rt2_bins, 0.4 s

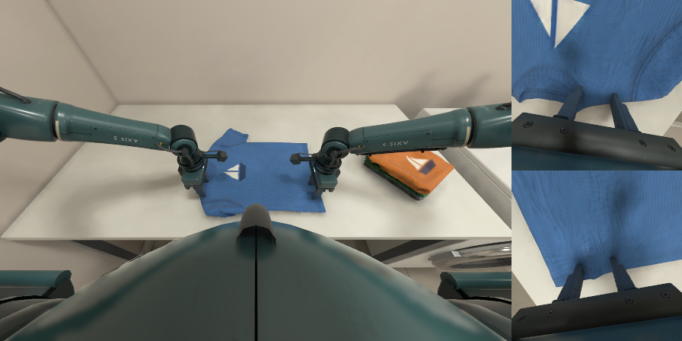R 408 -194 815, 0 0 -100, 100 0 0, 45. L 419 178 814, 1 0 -100, -100 -1 -1, 48. Base. Head 0 52. Camera 104 0 1306, 62 0 -79, 0 -100 0

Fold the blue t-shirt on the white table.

0 129 127 128 128 129 128 166 128 128 127 128 129 127 166 128 128 128 128 128
